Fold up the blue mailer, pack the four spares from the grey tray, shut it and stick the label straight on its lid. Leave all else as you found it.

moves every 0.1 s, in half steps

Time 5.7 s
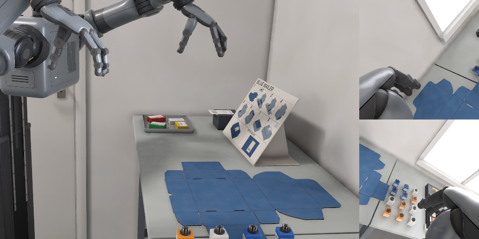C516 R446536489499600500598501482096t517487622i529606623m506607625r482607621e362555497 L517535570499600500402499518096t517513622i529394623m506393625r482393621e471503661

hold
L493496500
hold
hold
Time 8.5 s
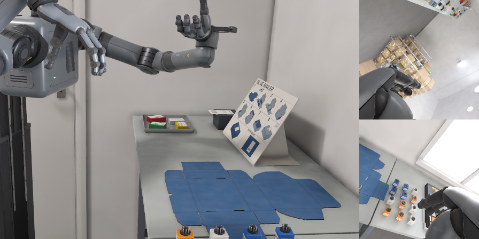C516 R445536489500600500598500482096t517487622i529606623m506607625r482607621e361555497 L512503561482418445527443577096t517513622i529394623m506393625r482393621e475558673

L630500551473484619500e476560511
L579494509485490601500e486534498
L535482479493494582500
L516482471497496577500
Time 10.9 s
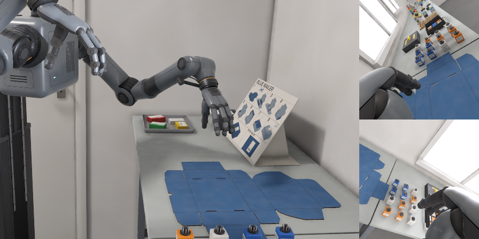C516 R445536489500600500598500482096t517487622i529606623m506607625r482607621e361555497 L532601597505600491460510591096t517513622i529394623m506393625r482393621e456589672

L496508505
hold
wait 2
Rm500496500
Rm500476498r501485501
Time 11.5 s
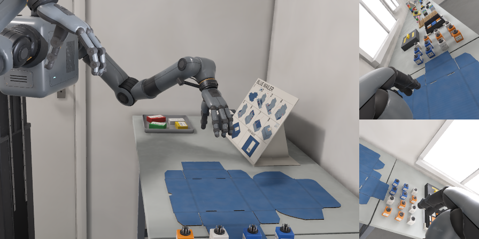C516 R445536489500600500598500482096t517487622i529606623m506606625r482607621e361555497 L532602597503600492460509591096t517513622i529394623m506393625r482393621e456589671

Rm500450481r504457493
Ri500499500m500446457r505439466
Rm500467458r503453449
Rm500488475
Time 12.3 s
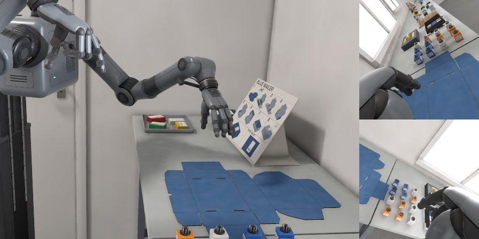C516 R445536489500600500598500482071t517487622i529605624m506544576r487539568e361555497 L532602597503600492460509591096t517513622i529394623m506393625r482393621e456589671

Lt500509496i501489495m500493497r500497498
Lt500516491i502481488m500485491r499492495
Lt500521487i502479485m500484489r498483489
Lt500516489m500484488r498483488
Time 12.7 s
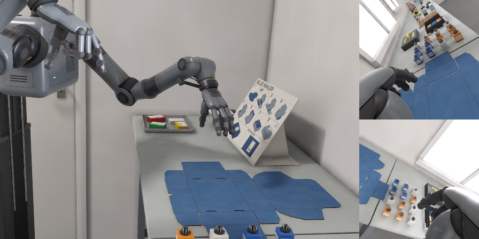C516 R445536489500600500598500482071t517487622i529605624m506544575r487540566e361555497 L532602597503600492460509591096t517523616i531377613m506380616r481384616e456589671

Li501493493m500489491
Lt499511491r499493494
Lr499495496
Lt500502497
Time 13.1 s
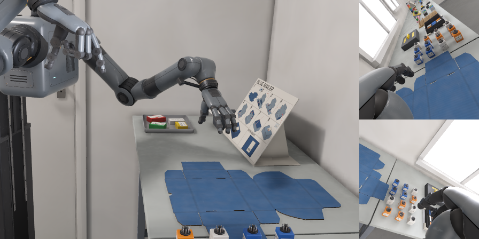C516 R445536489500600500598500482071t517487622i529605624m506544575r487540566e361555497 L532602597503600492460509591096t517536608i532370607m506369608r480372606e456589671

hold
hold
R521530512500492493500t500505501i499490501 L501508502500502500500
R543564525500484487500t500510502i499485501 L503518500
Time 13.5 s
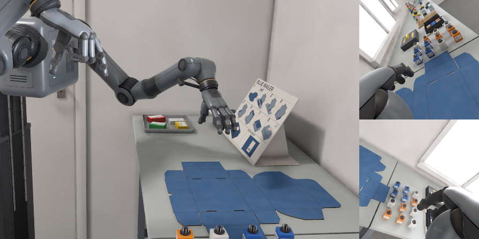C516 R448541491503600500599497486064t517490623i528598625m506544575r487540566e361557498 L532603598503600492460509591096t517537606i532370607m506369608r479369604e456589672

R557586533500478483500t500511501i499485496 L504524499500502500500
R565594537500476480500t500511499i499487490 L506526498501504502500
R567600537502476479500t500511494i500494493 L506530498503504500500
R567600540502476479500t500512493i500498499 L506532498502504499500
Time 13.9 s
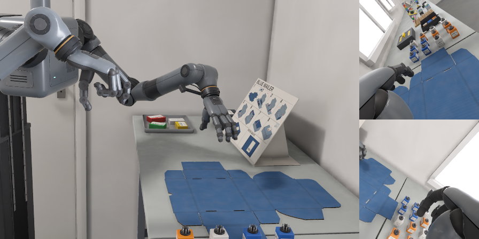C516 R463562498517599503599483503041t517506620i527583617m506544575r487540566e359570503 L533609597503600493463507592096t517537606i532370607m506369608r479369604e456590671

R562598546500476480500t500515500i499489497m500500498r500500498 L506534501500504500500
R558598554500480480500t500499499i500499498m500500499r500500501 L506536501500506500500
R549596566500484483500t500499497i500502500r500500501 L507536500500506500500
R541594576499488486500t501506497i500497500m500500499r500500499 L507538500503504500500
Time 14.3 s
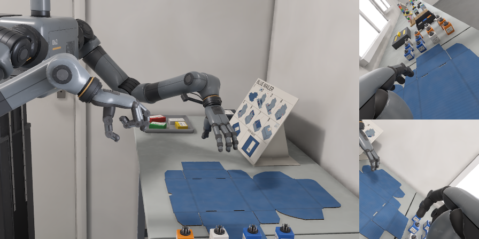C516 R475583511529596506594471517035t517511617i527581616m506544574r487540567e358581510 L535617597502600493466507594096t517537606i532370607m506369608r479369604e455590671

R531588586502494489500t500498497i500502499m500500501r500500501 L506536498503504500500e506494505
R520582595501498492500t500499500i500500499m500500501r500499500 L506536498500506500500e511490512
R509574603501502494500t500503500i500496499m500500498r500500498 L508536501500504500500e508492507
R502568608500506497500t500498498i500503500m500500501r500501500 L507536502502504499500
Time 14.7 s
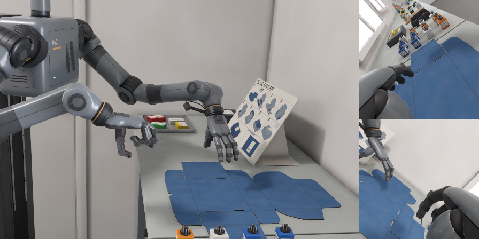C516 R480601532533594507593466517030t517514616i527577615m506544573r487540565e356590520 L536626597502600495470506595096t517537606i532370607m506369608r479369604e457588672

R499566610499508498500t500497497m500500501r500500501 L506536501502504499500
R498564608500508500500 L506536498500506500500
R498562608500508500500 L506532498501506502500
R498564608500508500500 L506528498
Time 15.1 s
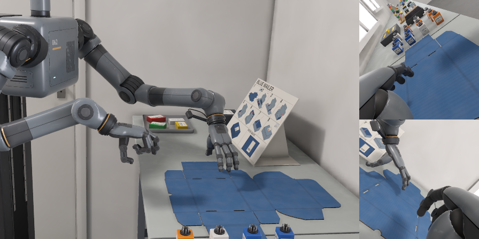C516 R480614553534594505593466512037t517510614i527583615m506544575r487540567e355601537 L537633596501600495473505596096t517537606i532370607m506369608r479369604e458587670

R491564609499510498500 L504528499500502500500
R485562608499512498500 L503524500500504500500
R476558605500514500500e470504597 L503520500502504499500
R469554600500516500500e472492556 L503518500e507492500
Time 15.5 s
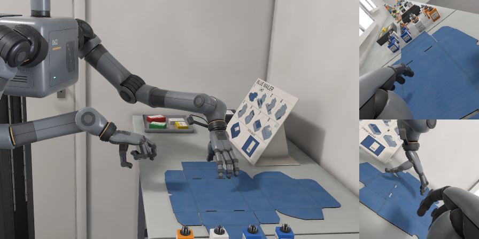C516 R476628577534594501594466503037t517510614i527583615m506544575r487540567e351605560 L538638596501600496476504597096t517537606i532370607m506369608r479369604e459586668

R469544580500512500500e478492521 L502514499500502500500e508490504
R476532558500508500500e488496504 L503510498e508492504
R487518530e496500498 L502508499
Re499500496
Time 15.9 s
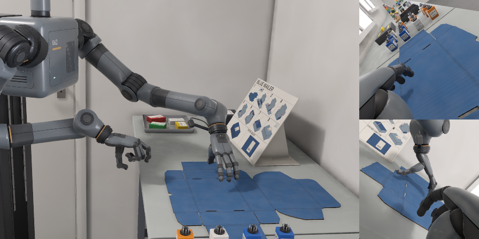C516 R471635590534594498594466496037t517510614i527583615m506544575r487540567e348604564 L539641596501600496477504597096t517537606i532370607m506369608r479369604e460584668

R500500500500500500500
hold
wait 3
R500500497
hold
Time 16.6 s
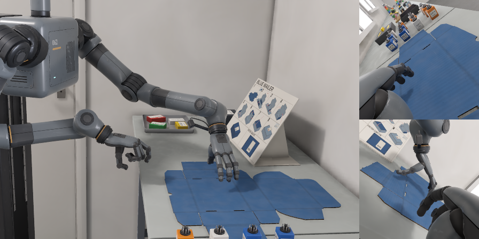C516 R471635590534594498594466496037t517510614i527583615m506544575r487540567e348604564 L539641596501600496477504597096t517537606i532370607m506369608r479369604e460585668

hold
hold
L502518499
L502536499
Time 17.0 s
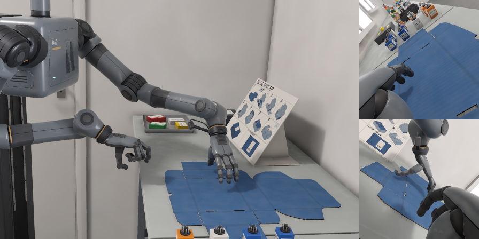C516 R471635590534594498594466496037t517510614i527583615m506544575r487540567e348604563 L539644596501600496477504597096t517537606i532370607m506369607r479369604e460584668

L500540497497500500500
L502532499
R500500500 L500518500
L498508501
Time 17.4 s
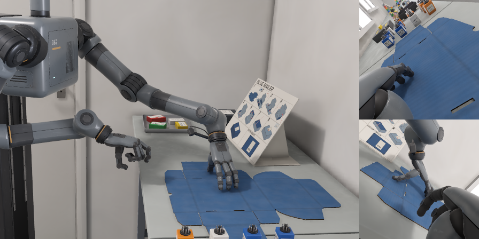C516 R471635590534594498594466496037t517510614i527583615m506544575r487540567e348604564 L539648596502600495477505597096t517537606i532370607m506369607r479369604e460584665

hold
hold
L501510502
L500516503
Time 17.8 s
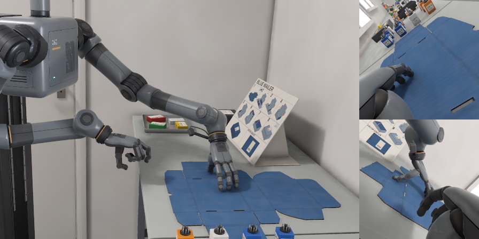C516 R471635590534594498594466496037t517510614i527583615m506544575r487540567e348604564 L539648596501600496477504597096t517537606i532370607m506369607r479369604e461584665

L498520501
L498522501
L500522503
hold
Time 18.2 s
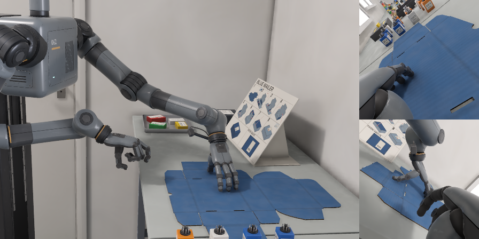C516 R471635590534594498594465496037t517510614i527583615m506544575r487540567e348604564 L539649596502600498477502597096t517537606i532370607m506369607r479369604e461583663

hold
L500522503t500499501
L498526504488500501500m500501500
L494530509486500501500
L480532527487506500500
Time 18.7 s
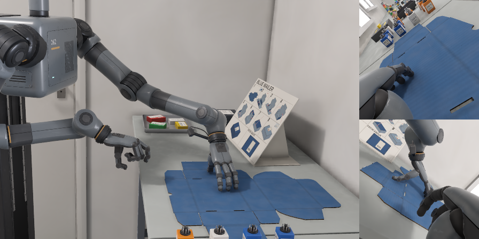C516 R471635590535594498594465496037t517510614i527583615m506544575r487540567e348604564 L539649596502600496477504597096t516537606i532370607m506369607r479369604e461583664

L466534548488514501500
L459536562490518503500
L455536568488516501500t504499501
L453536567487516502500t505499501
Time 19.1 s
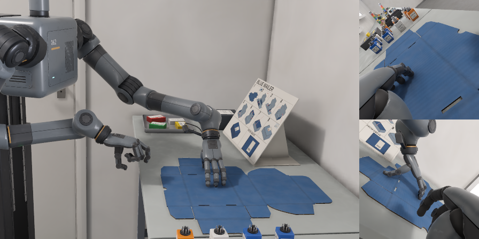C516 R471635590534594499594466496037t517510614i527583615m506544575r487540567e348604564 L532649604502600497488503599096t513537606i532370607m506369607r479369604e457589674

L453536564488518504500t506499501
L454536562488518504500t507500501
L454538562486516505500t508500502m500500501
L455538560488516507500t509500502
